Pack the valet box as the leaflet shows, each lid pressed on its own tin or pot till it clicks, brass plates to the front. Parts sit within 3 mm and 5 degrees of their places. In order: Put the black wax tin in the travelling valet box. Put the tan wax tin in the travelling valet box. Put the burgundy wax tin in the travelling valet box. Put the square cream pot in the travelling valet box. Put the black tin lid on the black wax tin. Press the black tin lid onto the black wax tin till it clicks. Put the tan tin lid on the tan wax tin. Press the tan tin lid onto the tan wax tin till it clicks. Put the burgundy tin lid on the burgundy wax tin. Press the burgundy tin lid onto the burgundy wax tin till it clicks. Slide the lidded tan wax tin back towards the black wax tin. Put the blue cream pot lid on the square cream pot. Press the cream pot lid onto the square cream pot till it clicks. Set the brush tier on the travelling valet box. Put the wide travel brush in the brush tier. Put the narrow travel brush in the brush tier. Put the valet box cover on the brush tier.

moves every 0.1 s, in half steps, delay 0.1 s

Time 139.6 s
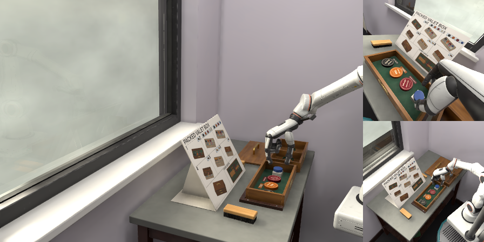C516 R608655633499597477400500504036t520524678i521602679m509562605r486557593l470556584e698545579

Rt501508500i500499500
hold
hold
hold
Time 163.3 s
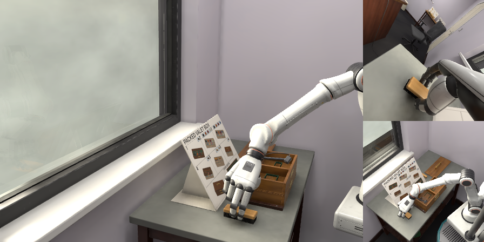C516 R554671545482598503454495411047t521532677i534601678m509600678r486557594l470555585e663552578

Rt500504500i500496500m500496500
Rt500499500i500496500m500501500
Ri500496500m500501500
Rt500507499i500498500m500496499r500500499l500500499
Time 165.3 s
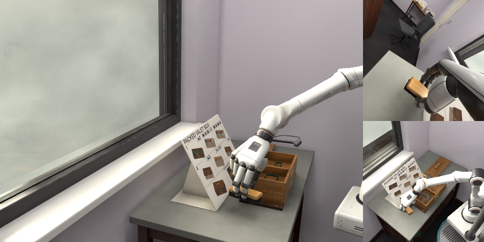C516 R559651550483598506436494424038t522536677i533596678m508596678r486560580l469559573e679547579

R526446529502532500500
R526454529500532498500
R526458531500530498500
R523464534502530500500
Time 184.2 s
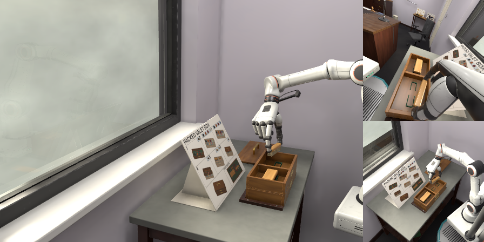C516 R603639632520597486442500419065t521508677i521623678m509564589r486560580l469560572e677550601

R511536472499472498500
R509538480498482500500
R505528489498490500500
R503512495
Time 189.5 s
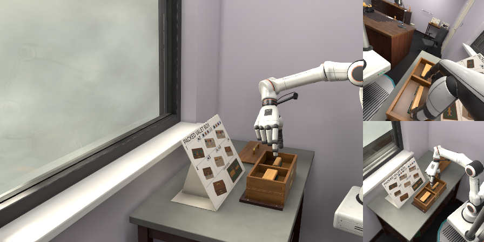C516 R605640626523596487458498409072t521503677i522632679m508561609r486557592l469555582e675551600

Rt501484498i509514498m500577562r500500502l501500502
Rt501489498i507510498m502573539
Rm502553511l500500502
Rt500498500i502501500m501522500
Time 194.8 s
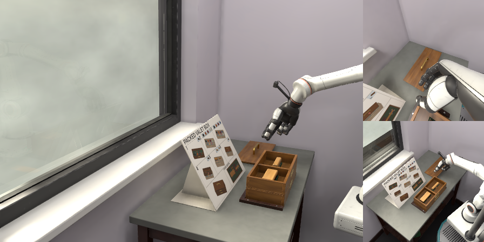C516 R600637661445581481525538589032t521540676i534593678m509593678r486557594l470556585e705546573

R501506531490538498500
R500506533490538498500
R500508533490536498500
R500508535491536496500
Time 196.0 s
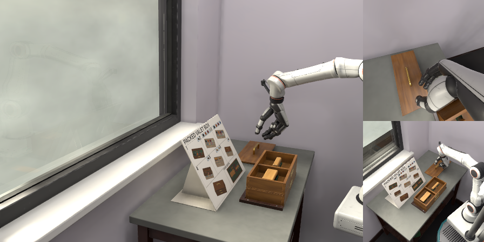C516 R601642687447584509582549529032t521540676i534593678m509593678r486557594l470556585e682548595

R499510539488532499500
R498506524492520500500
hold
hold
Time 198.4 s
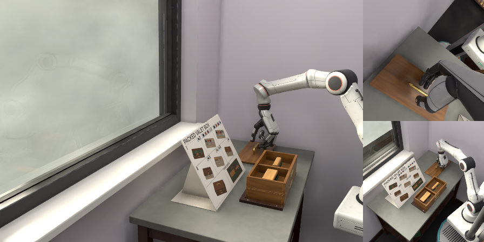C516 R601663708455587521579549463032t521540676i534593678m509593678r486557594l470556585e664565623

R500512498
R502504499
hold
hold
Rt500503500i500498500m500497500
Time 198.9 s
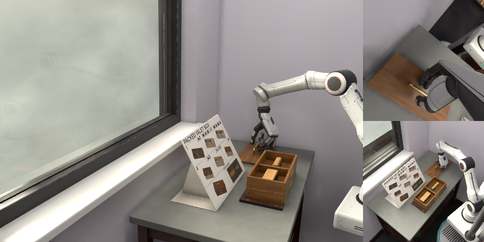C516 R601666708455587521579550464032t521540676i534593678m509593678r486557594l470556585e664565623

Rt500505500i500495500m500495500
Rt500505500m500495500
Rt500504500i500495500m500495500
Rt500504500i500495500m500495500
Rt500504500i500495500m500495500
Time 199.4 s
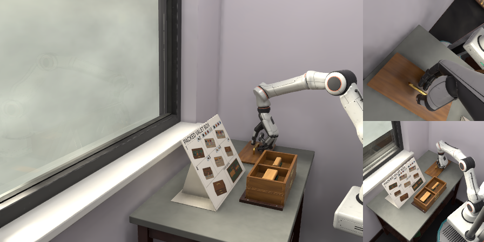C516 R601666708455587521579550464021t521545677i534588678m509587678r486557594l470556585e664565623

Rt500504500i500495500m500495500
Rt500504500i500495500m500494500
Rt500504500i500495500m500494500
Rt500504500i500495500m500498500
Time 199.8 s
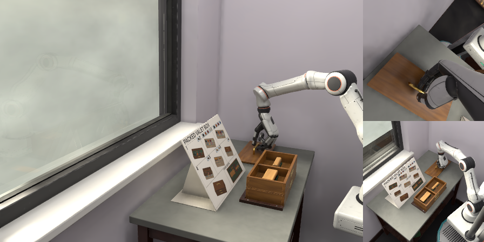C516 R601666708455587521579550464009t522550677i534582678m509580678r486557594l470556585e663565623

Rt500501500i500499500m500498499
R500498500t501509497i499496498m499494497r500500498l500500498
Rt502518493i498492496m499490495r500500496l501500496
Rt502525490i497488495m499487493r500500496
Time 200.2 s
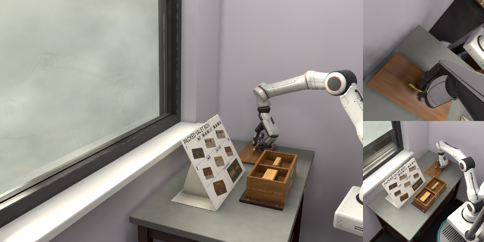C516 R601666708455587521579550464006t522552677i534579678m509579678r486557593l470556584e664565623

Rr500500496l501501496
Rt502523492r500500496l501501496
Rm498487494r500501496
Rr500501496l500501497
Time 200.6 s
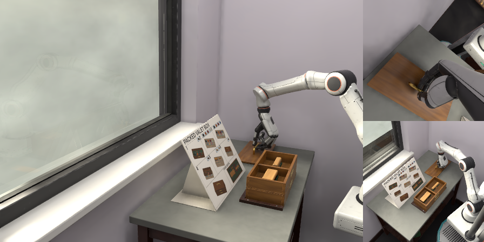C516 R601666708455587521579550464004t521553676i533579678m510578678r486557587l470557578e663565623

Rr500501496l500501497
R500494498
R500478498r499501496l500501497
R503458497
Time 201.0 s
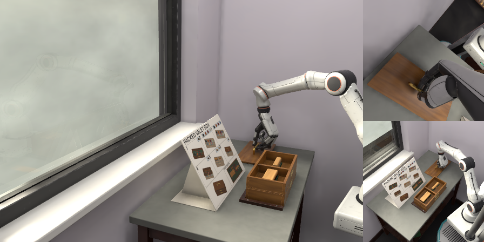C516 R601666708455587521579549464004t521553676i533579678m509579678r486558583l470558575e663565623

R503430495
R505410489r500502499l500501499
R507396481500498500500
R506394475
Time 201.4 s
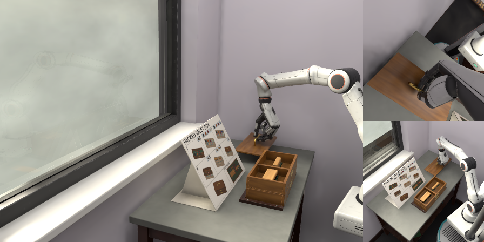C516 R601650706455587521579550464004t521553676i533579678m509579678r486559580l469559573e666562620

R507394463500498500500r499502499
R508404448500498500500
R507422428
R503446408
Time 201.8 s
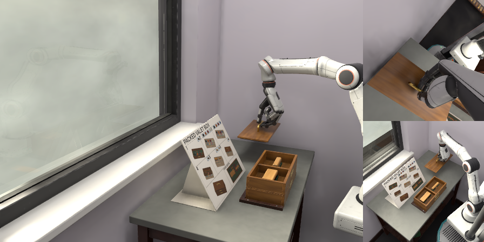C516 R602629697454586520579550465004t521553676i533579678m509579678r485561579l469560572e670557613

R500468395498502500500
R501482391
R499494391498504500500
R498502388498504500500
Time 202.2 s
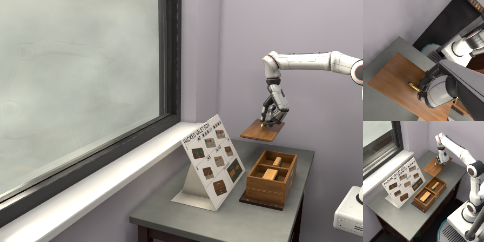C516 R602624675454586521579550464004t521553676i533579678m509579678r485561579l469560572e678550599

R499506389498504500500
R500506387
R499506389496502499500
R499504391496502499500
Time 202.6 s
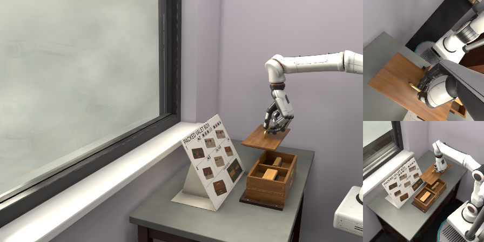C516 R601626652455586523578551462004t521553676i533579678m509579678r485561579l469560572e686547588

R497502390
R498500388
R497496390
R497494392496496501500
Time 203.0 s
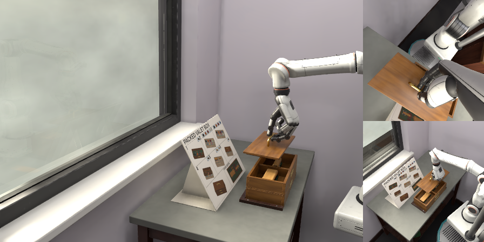C516 R600627628456586524577550461004t521553676i533579678m509579678r485561579l469560572e694545581

R495498406496494501500
R496508423
R498520448496496499500
R501526471
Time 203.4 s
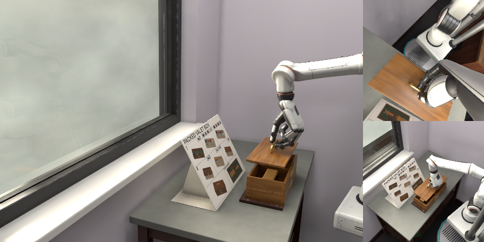C516 R598628609455587522578550463004t521553676i533579678m509579678r485561579l469560572e699545579

R502518490
hold
hold
hold
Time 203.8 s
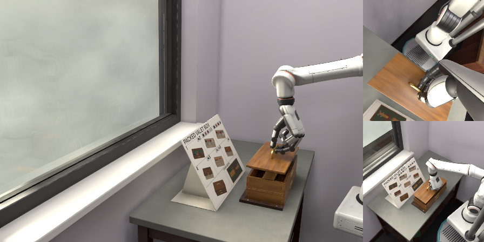C516 R598631607455587521579550463004t521553676i533579678m509579678r485561579l469560572e699545579

Rt501522492
hold
hold
R501498502
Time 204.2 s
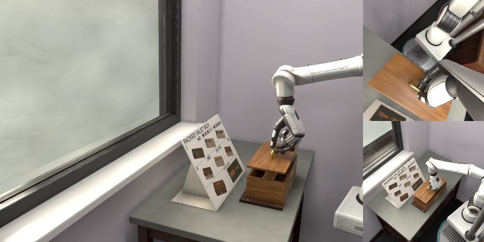C516 R598631607455587521579550463004t521553676i533579678m509579678r485561579l469560572e699545579

hold
hold
hold
R504500501500498500500
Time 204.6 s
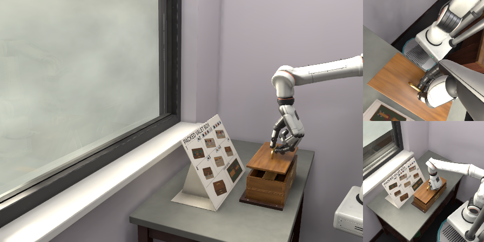C516 R598632607455587521579550463004t521553676i533579678m509579678r485561579l469560572e699545579

R506506501500498498500
R506512499
R504516499
R502518500
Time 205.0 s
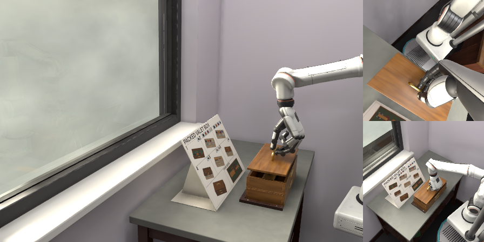C516 R599634607456587521580549464004t521553676i533579678m509579678r485561579l469560572e699545579

R502516500
R502508500
hold
hold
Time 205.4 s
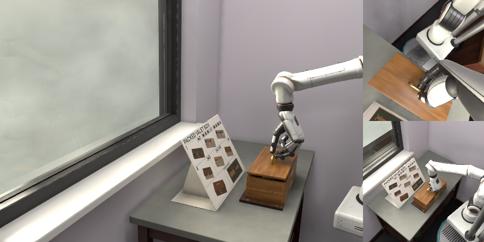C516 R599637607456587521580549464004t521553676i533579678m509579678r485561579l469560572e698545579

hold
R502496500500500498500
R502496499
R502496499499498498500
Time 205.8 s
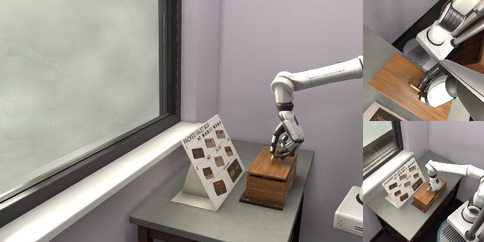C516 R599637607457588521580548464004t521553676i533579678m509579678r485561579l469560572e698545579

hold
R502502500500500500500
R502508500
R502510500
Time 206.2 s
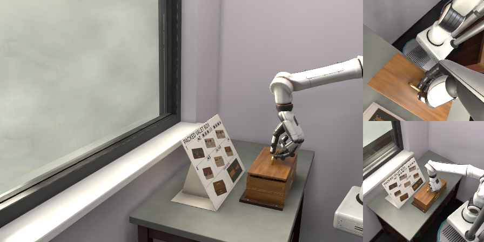C516 R599638607457588520581547465004t521553676i533579678m509579678r485561579l469560572e697545580

R504510501
hold
hold
hold
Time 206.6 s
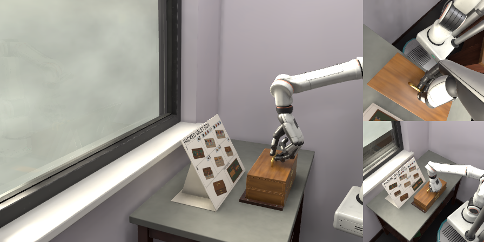C516 R599640607457588520581547465004t521553676i533579678m509578678r485561579l469560572e697545580

R502496500
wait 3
R502500500t501519493i498490496m500489494
Rt500508498i499496499m500495498
Rt500499500i500501500m499500500
Rt500499500m499501500
Rt500499500i500502500m500502500
Rt500499500i500502500m500502500
Rt500496500i500505500m500505500r501500501l500500501
Rt500491500i500508500m500510500r501499502l499500504
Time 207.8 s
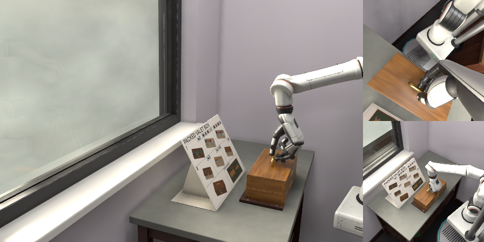C516 R599640607457588520581548465009t521550677i533581678m508581678r485561579l469560572e697545580

Ri500507500r501497508l500497507
Rt500496500r500498505l501497508
Rr499498509l502498506
Rr499499507l501500502
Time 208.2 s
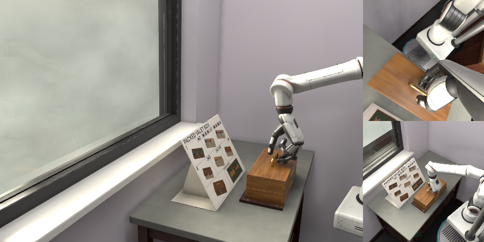C516 R599640607457588520581547465026t521542677i533589678m509590678r486559586l468557579e697545580

Rm500500499r500499506l501500502
R502486500
R502472500
R502456500r500500501l501499501
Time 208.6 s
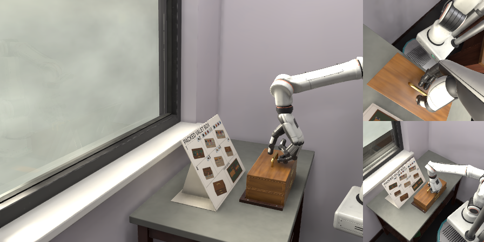C516 R599639607457588520581547465026t521542677i533590678m509590678r486557593l469556583e697545580

R504444501t500498500i500503500m500502500
R517430498t500493500i500508500m500508500l500499501
R531424491t500487500i500513500m500513500l500500501
R540420487t501484500i500516500m500516500
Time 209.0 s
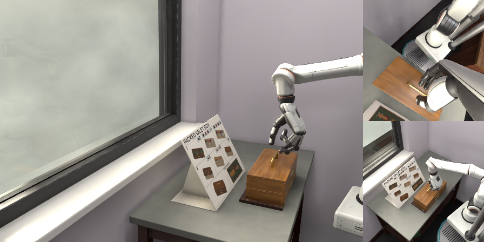C516 R600627607457588520581548465032t521540677i533593678m509593678r486557594l470555584e700545579

R544422488t501485500i500515500m500514500
R540436489
R531452491
R517474496
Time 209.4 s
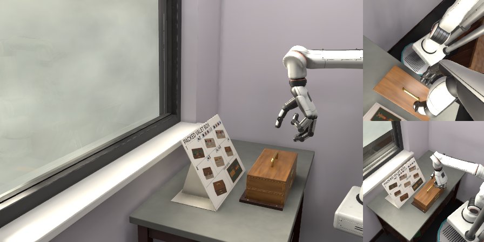C516 R609611604456588520580548465068t522522677i533611678m509611678r486557594l470556585e709546577

hold
hold
hold
hold
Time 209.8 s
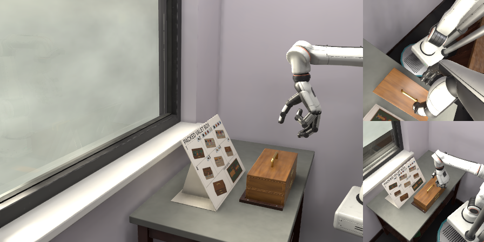C516 R611608603457588520580548465070t522521677i533612678m509612678r486557594l470556585e711546577

hold
hold
hold
hold
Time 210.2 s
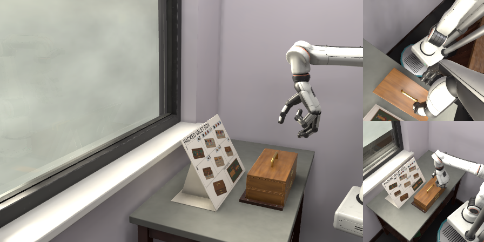C516 R611608603457588520581548465070t522521677i533612678m509612678r486557594l470556585e711546577

hold
hold
hold
hold
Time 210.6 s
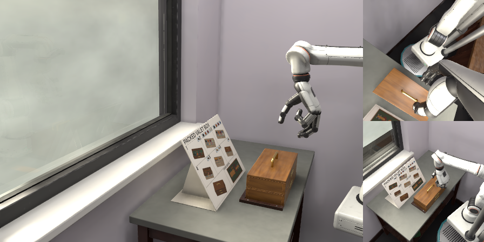C516 R611608603457588520581548465070t522521677i533612678m509612678r486557594l470556585e711546577

done
